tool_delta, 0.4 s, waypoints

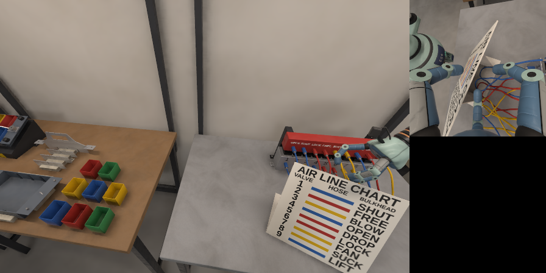R 442 426 316, -67 73 -9, 44 49 75, 59, tips 0 -37 138, 33 19 139, -33 19 140. Base. Camera 1566, 0 66 75, 100 0 0

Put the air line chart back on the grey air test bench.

R540494441500500500501t500499501i500500500m500501500 B500500500
